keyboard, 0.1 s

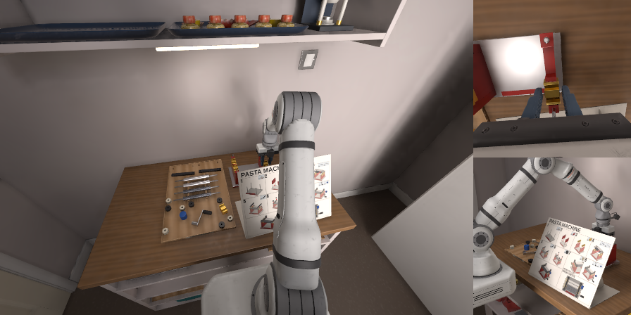R 158 636 667, 0 100 0, 98 0 20, 33. Base. Camera 1608, 0 67 74, 100 0 0

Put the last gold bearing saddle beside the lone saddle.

> a2 r13
